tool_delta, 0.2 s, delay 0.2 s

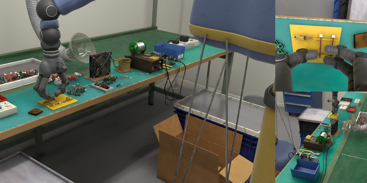R -329 545 1253, -1 100 2, -66 1 -75, 11, tips 0 -17 159, 15 16 160, -15 16 160. Camera 574, 2 37 93, 100 -4 0

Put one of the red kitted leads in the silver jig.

R500499505501500499499t500500499i500500500m500500499
